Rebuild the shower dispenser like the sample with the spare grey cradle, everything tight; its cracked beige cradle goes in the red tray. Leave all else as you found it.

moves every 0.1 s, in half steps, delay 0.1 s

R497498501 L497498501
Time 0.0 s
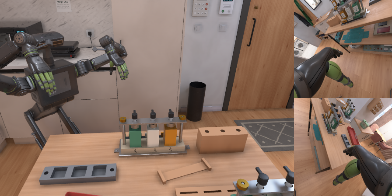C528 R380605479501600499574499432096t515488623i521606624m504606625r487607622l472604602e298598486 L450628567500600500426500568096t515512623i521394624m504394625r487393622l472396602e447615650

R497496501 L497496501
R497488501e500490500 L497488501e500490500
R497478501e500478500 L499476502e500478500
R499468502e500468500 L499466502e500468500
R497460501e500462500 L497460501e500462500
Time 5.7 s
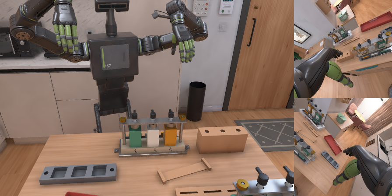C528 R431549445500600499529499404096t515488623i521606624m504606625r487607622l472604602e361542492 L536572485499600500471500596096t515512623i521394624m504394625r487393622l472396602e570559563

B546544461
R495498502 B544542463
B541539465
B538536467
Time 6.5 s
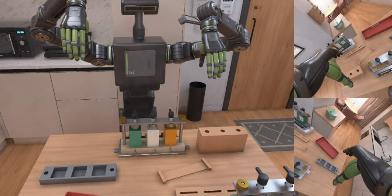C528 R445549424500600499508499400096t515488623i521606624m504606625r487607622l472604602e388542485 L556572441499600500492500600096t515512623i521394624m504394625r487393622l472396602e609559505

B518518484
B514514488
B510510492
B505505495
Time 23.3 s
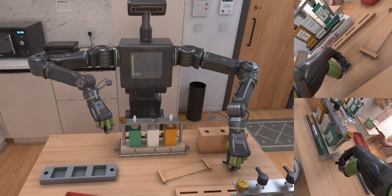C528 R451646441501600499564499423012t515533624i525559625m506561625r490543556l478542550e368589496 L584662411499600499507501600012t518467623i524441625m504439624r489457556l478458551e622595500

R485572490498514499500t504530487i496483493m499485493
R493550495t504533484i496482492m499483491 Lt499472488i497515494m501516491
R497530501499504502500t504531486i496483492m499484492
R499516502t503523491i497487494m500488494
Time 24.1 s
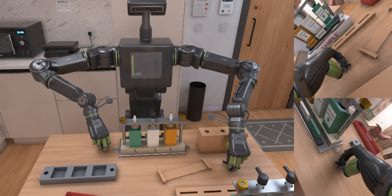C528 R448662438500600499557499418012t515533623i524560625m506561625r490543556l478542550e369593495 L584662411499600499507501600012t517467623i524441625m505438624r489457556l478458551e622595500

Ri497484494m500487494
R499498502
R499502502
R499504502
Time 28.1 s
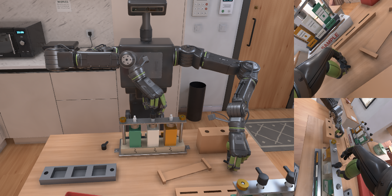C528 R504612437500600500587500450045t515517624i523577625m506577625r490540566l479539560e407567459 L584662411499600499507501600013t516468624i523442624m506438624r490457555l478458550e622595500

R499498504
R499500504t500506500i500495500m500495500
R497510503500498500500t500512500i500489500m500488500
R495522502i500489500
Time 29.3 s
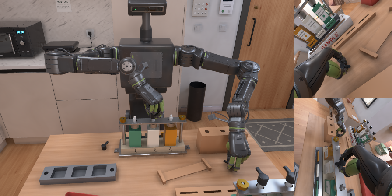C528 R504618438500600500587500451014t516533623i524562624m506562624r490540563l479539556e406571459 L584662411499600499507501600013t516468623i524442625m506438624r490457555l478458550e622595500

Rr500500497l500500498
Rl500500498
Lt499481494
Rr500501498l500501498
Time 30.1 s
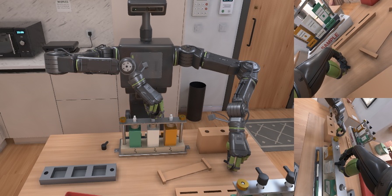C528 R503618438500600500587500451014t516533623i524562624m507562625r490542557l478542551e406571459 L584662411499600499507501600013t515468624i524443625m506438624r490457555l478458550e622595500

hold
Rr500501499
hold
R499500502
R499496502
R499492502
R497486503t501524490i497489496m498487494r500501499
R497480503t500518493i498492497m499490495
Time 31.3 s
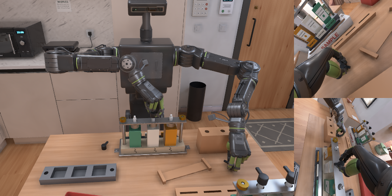C528 R504615438499600501587501451013t516534623i524561624m506563625r490543555l478542551e406569459 L584662411499600499507501600013t515468624i524443625m506438624r490457555l478458550e622595500

Rt502512495i499493498m500494498
Rt503514494i499491497m500493498
Rt500489505i501505502m501506504r500497510l501497509
Rt499486506i501504502m500507504r500497511
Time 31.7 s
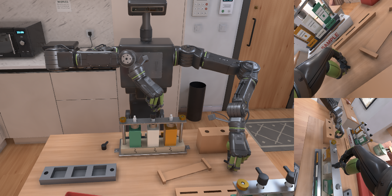C528 R504611438500600500587500451000t516548619i522556623m506552621r490543555l478542551e406567459 L584662411499600499507501600013t515468624i524443625m506438624r490457555l478458550e622595500

hold
Rt499484502i501509501m500511501r500500502l500500502
R497496501t500481500i501517500m500518500r500500501
Lt502479493
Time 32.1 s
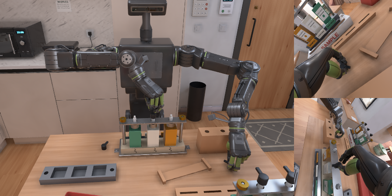C528 R504611438500600500587500451018t515531624i523564625m506564625r490540566l479539559e406567459 L584662411499600499507501600013t515468624i524443625m506438624r490457555l478458550e622595500

R499494504t500490500
hold
R497496503
R497492501
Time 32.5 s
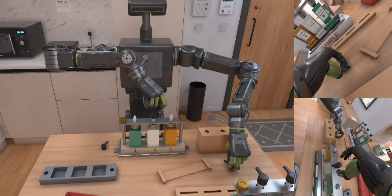C528 R504611438500600500587500451044t515518624i524576625m506576625r490540566l479539559e407567459 L584662411499600499507501600013t515468624i524443625m506438624r490457555l478458550e622595500

R497482501
R498478506
R495490513
R494508515
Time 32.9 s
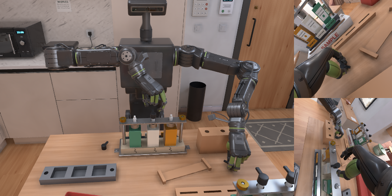C528 R504608438500600500587500451044t515517624i524576625m506577625r490540566l479539559e406566460 L584662411499600499507501600013t515468624i524443625m506438624r490457555l478458550e622595500

R496522499
R499524487
R498514489
hold
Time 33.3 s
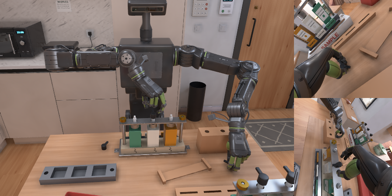C528 R503611438500600500587500451044t515517624i524576625m506577625r490540566l479539559e406568459 L584662411499600499507501600013t515468624i524443625m506438624r490457555l478458550e622595500

hold
hold
hold
hold
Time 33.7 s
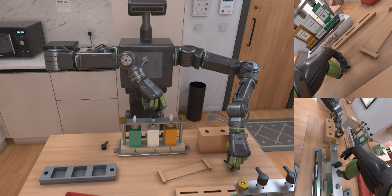C528 R503612437500600500587500451044t515517624i524576625m506577625r490540566l479539559e406568459 L584662411499600499507501600013t515468624i524443625m506438624r490457555l478458550e622595500

hold
R500510504t500509500i500492500m500492500
R500522504t500513500i500489500m500489500
R500526504t500512500i500489500m500489500
R499522502t500511500i500489500m500489500
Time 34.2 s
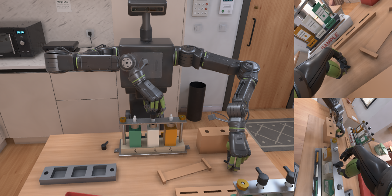C528 R504616437500600500587500451023t515528624i524567625m506567625r490540566l479539559e406570459 L584662411499600499507501600013t515468624i524443625m506438624r490457555l478458550e622595500

R497516501t501508498i499496499m500496499r500500499
R497508501t502520492i498491497m500491496r500500497l500501498
Rt504534483i497486494m499486492l501500497
Rt505536482i497483494m499484492r500500497l501500497
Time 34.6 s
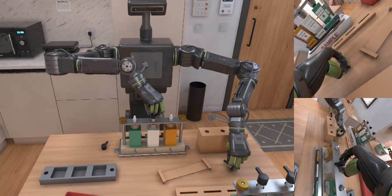C528 R504618437500600500587500451015t515532623i524562625m506563624r490540565l479539558e406571458 L584662411499600499507501600013t515468624i524443625m506438624r490457555l478458550e622595500

Ri497482493m499482492r500500497l501500497
Rr500500497
Rr500500497l500500498
Rt504534483i498482493r500500497l500500498 Lt501479492i499505499
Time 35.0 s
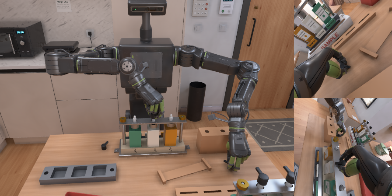C528 R504618437500600500587500451013t516534623i523562625m504562624r490540561l479539555e406571458 L584662411499600499507501600013t515468624i524443625m506438624r490457555l478458550e622595500

hold
Rr500501497l500501498
hold
hold
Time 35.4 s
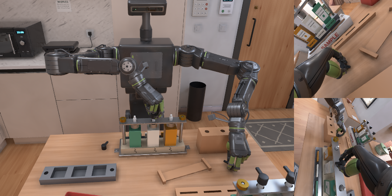C528 R504618437500600500587500451012t516534623i525561624m503562624r491541557l479540552e406571458 L584662411499600499507501600013t516467624i524442625m506437624r490457555l478458550e622595500

R497500501
R497498501t503534483m502482491r499501499l500501499
R497492501
R497486501
R499480504t501531485i496485494m499484492r500502499l500501500
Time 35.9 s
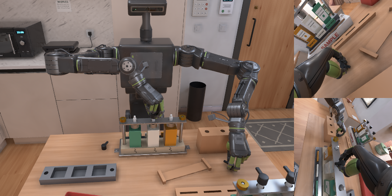C528 R504617437499600500587501451013t516534623i525561624m507563625r490541556l478541551e406571458 L584662411499600499507501600013t516467624i524442625m506437624r490457555l478458550e622595500

R499476504t502535483i496484494m498482491
R499466504i496483493m498481490
R499458502t504534483
R497474503t504531486i496485494m499482491
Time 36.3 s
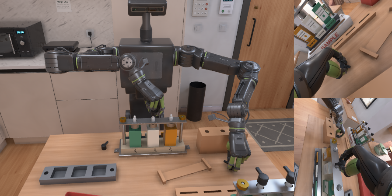C528 R504612437500600500587500451013t514534623i525561625m506563625r490543556l478542551e407568459 L584662411499600499507501600013t516467624i524442625m506437624r490457555l478458550e622595500

Rt502524490i497489496m500485493l500500499
Rt502523491
hold
Li498506498
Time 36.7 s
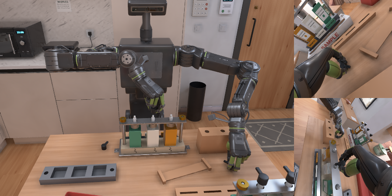C528 R504611437500600500587500451014t514533623i524561625m506563625r490543556l478542550e407568459 L584662411499600499507501600013t516467624i524442625m506437624r490457555l478458550e622595500

hold
R496498505
hold
hold
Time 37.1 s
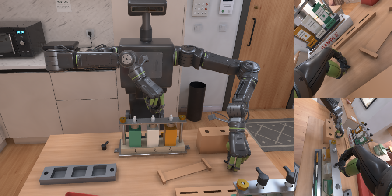C528 R504611437500600500587500451014t514533623i524560625m506563625r490543556l478542550e406568459 L584662411499600499507501600013t516467624i524442625m506437624r490457555l478458550e622595500

hold
R462492494500508500500 Lt500490497i499503499m500508497
R425486488500516500500e440496535 L499494502t500501500i500501500m500501500
R401488485500518500500t503525490m499486493l501500501e424500548 Lt500502500i500498500m500498500
R391496484500520500500 L497494503t500503500i500496500m500496500
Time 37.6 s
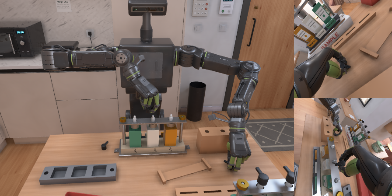C528 R494610435500600500583500445014t514533623i524560625m506563625r490543556l478542550e396568466 L584662411499600499507501600015t515470624i524441626m506437625r490457555l478458550e622595500

R389508481500522500500 Lt500509500i500485500m500489500r500501502l500501501
R394520481500522500500 L497494501t500512500i500482499m500485500r501504504l501502505
R398534482500522500500 L499484502t500509500i499488499m500492500r500501505l501501504
R402546482499520502500 L497468503i499496500m500499501r500501503l501502504
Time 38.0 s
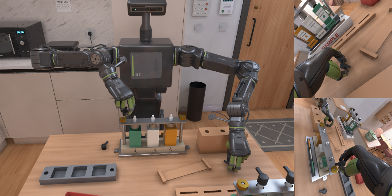C528 R470613431500600500573500432014t514533623i524561625m506563625r490543556l478542551e380574479 L584661411499600499507501600039t515479624i524426625m506424625r490459558l478460553e622595500

R410560484499520502500e455526556 L485446511i500501501r500499505l501501504
R420572486500522500500e464526550 L470426523500502500500l501501504
R432580487500522500500 L457418533i500501500l500499503
R440590488500522500500 L450418536501502498500r500500502l500500502
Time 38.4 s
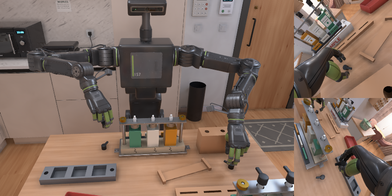C528 R451627427500600500561500421014t514533623i524561625m506563625r490543556l478542551e372581490 L580649414499600499508501600041t515482624i524425626m506425626r490459564l479461558e624591502

R451596488499522502500t504524490 L443422538l500500501
R461600489499522502500t504526489i497488495m500485493 L437428540500504500500r500501501
R473596492499520502500 L432434542r500501501
R482588495500518500500t504530487i497486495m500484492 L430438544502502501500e487478472
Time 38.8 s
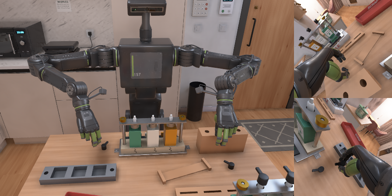C528 R441649424500600500547501412014t515533623i524561624m506563625r490543556l478542551e370588492 L567632422500600499510501600041t515482624i524426625m506425626r490459565l479461559e623587501

R492560499498510499500t505533484i497484494m499482491 L424444546503502499500e484474464
R497532501t505535483i497483493m499481490 L422450547e480474458
R499516502t504532485i497485494m500482491 L419456548500504500500
R501510503t503524490i498488495m501486493 L420460546
